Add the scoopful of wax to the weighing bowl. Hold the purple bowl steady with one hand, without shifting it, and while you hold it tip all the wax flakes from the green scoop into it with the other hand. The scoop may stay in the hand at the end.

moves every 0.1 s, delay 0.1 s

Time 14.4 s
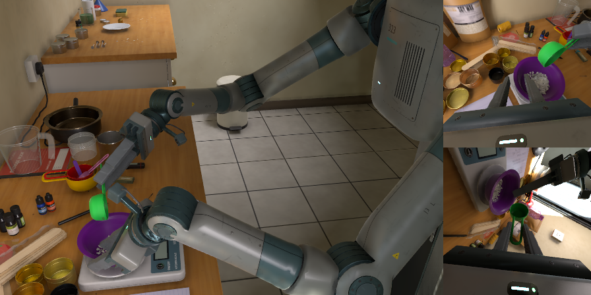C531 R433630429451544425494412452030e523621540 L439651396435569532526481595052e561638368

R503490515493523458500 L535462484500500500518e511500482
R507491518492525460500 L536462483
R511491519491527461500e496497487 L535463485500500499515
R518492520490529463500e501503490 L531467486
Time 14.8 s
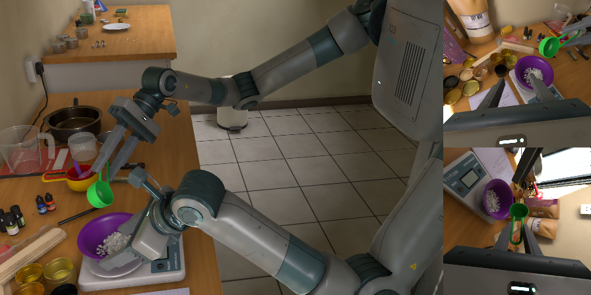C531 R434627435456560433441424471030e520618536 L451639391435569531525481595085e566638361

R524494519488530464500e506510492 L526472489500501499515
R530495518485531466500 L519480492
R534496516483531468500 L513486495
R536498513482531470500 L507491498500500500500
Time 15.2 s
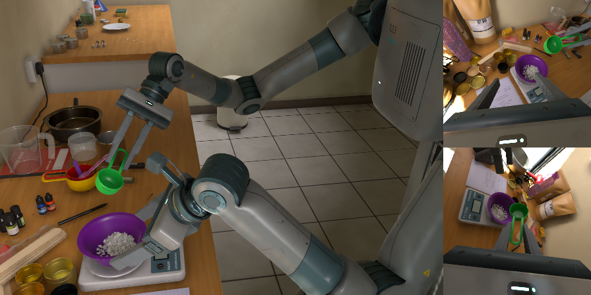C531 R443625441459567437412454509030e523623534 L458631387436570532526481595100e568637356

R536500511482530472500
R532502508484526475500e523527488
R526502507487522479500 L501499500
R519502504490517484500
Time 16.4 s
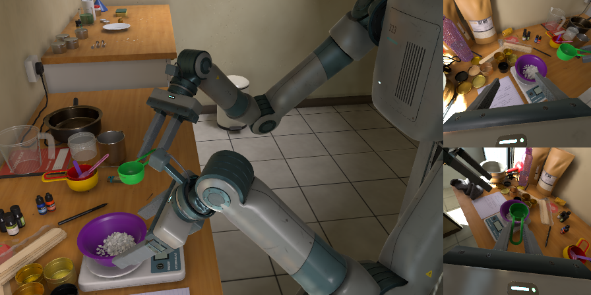C531 R458626445460567438416500554030e534636529 L459630387436570532526481595100e568636356

R501499501
hold
hold
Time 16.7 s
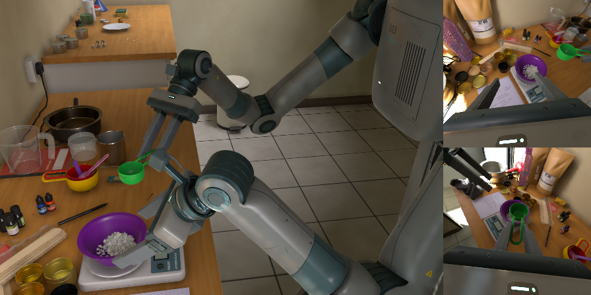C531 R458626445460567438416500554030e534636529 L459630387436570532526481595100e568636356

R501499501
done
